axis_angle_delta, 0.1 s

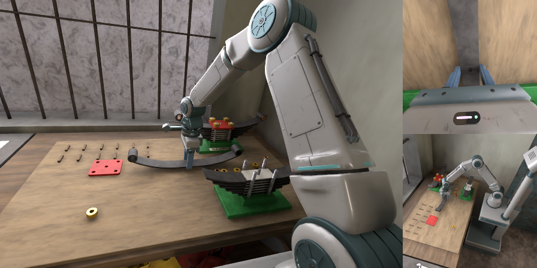R 572 106 34, 0 0 -100, 100 1 0, 45. Base. Camera -32 256 462, 86 -27 -44, -25 -96 11

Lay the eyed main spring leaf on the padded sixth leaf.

position: -1.0 -0.8 5.4; rotation: 0.21 -0.97 -0.10 0.3; gripper: 3.3
base: 0.0 0.0 0.0
